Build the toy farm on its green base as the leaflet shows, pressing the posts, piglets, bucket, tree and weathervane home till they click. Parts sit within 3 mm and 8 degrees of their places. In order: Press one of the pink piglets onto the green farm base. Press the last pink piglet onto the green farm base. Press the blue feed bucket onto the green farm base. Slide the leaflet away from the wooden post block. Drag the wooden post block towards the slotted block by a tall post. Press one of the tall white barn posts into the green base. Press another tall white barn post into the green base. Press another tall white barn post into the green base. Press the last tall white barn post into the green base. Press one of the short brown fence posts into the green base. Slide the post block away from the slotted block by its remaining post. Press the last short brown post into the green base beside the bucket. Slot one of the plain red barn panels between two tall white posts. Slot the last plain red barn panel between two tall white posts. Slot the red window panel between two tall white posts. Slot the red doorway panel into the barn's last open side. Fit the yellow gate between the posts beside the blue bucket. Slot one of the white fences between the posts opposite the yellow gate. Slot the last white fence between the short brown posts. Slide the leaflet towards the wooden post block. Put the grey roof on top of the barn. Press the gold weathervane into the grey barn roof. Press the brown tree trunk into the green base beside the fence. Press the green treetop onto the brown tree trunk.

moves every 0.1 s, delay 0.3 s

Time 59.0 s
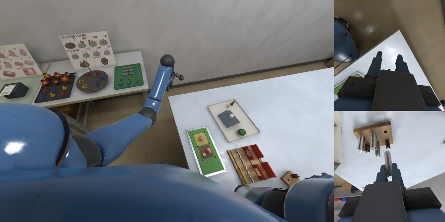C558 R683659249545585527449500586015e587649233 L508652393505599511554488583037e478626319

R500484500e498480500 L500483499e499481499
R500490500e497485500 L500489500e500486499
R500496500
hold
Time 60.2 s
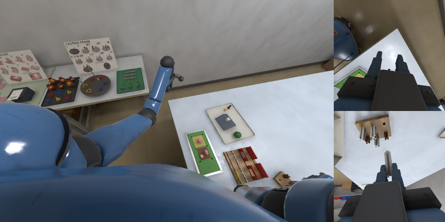C558 R682660250545585527448500586015e586649233 L507653393505599511554488583037e477627318

R467512551501486500500
R465512550501486500500
R464513549501486500500
R462513547500485501500
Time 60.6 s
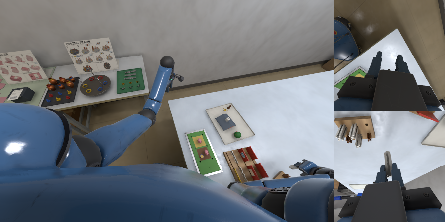C558 R672662267541585533436501577015e580651237 L507653393505599511554488583037e477627318

R459514545500485501500
R456514541501485500500
R453514539501484500500
R450515535501484501500
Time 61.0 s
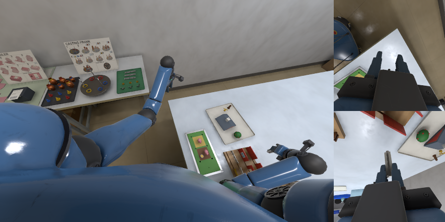C558 R657667290532585541421501561015e571653239 L507653393505599511554488583037e477627318

R448516531501484501500
R447517527501484500500
R445517524500484500500
R444517521500484500500
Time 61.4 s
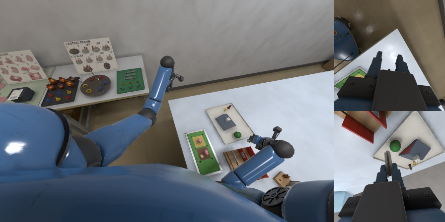C558 R636674307522585547409500541015e563653236 L507653393505599511554488583037e477627318

R443518518501484501500
R442519515501483501500
R441519513500483501500
R442518511500483501500
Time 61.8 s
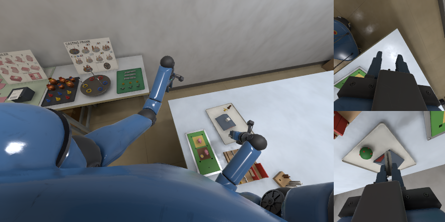C558 R612682318510586551402501518015e556654230 L507653393505599511554488583037e477627318

R446517509501483501500
R459514507501487501500
R473509504500492500500
R487504502500496500500
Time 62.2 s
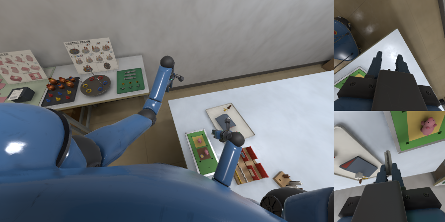C558 R586690325496586552400500493015e553653224 L507653393505599511554488583037e477627318

hold
R500500500
R500499500
hold
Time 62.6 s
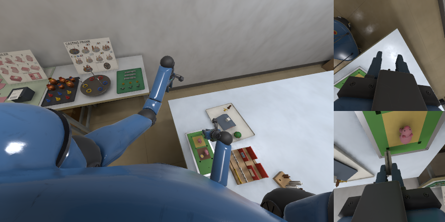C558 R573695327489585551402501479015e554653221 L507653393505599511554488583037e477627318

hold
R500504500
R499508500
R499509500
R500509500
R500509500
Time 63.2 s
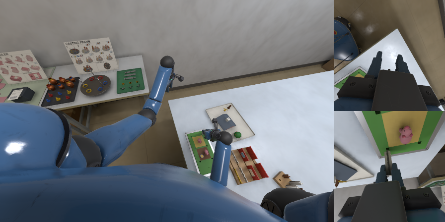C558 R573695327489585551402500479015e554653221 L507653393505599511554488583037e477627318

R500508500
R500508500
hold
hold
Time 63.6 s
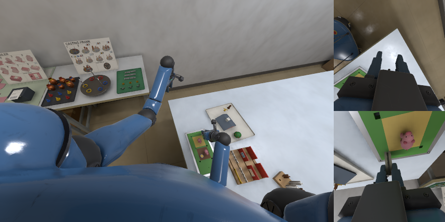C558 R573699327489585551402500479015e554653221 L507653393505599511554488583037e477627318

hold
R501505501499499500510 L501500501
R501503502
R501502502499500500500
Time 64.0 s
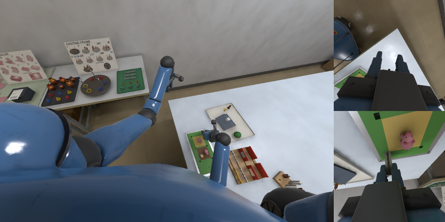C558 R573699328489585552402501479015e554653222 L508653393505599511554488583037e478627319

hold
R501500501
hold
hold
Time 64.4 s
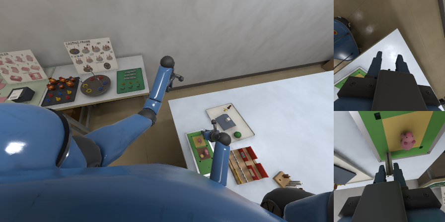C558 R573699327489585551402500478025e554653222 L508653393505599511554488583037e477627318

hold
hold
hold
R500490500
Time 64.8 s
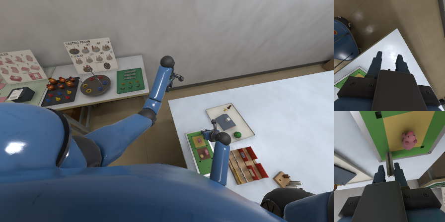C558 R573699328489585551402500478025e554653222 L508653393505599511554488583037e477627318

R500479500
R500475500
R501477499
R506486495499497500500
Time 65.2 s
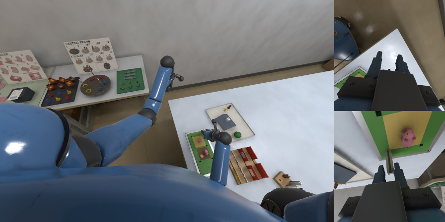C558 R573696327489585551402500478025e554653222 L507653393505599511554488583037e477627318

R514495489498493500500
R528498481496489499500
R539497474495485498500
R546497472495483497500
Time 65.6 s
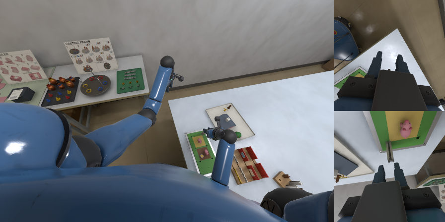C558 R575688326487586550403500475025e555653223 L508653393505599511554488583037e477627318

R550498474494483497500
R552497478494483496500
R554497481495483495500
R555498482496483494500
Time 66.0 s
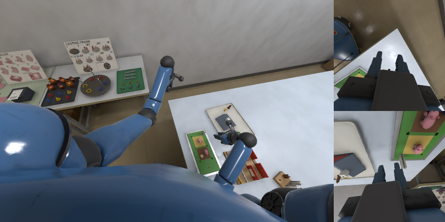C558 R593687315479589540411501454025e555654229 L508653393505599511554488583037e477627318

R556498483497482492500
R556498483498481490500
R556498481498480489500
R556499477495480486500
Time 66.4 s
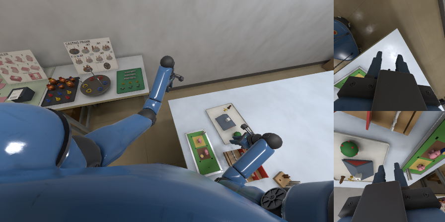C558 R617686306477593529427503432025e567653240 L507653393505599511554488583037e477627318

R554500473493479485500
R549500466490479488500
R543500458488479491500
R538500453490479492500
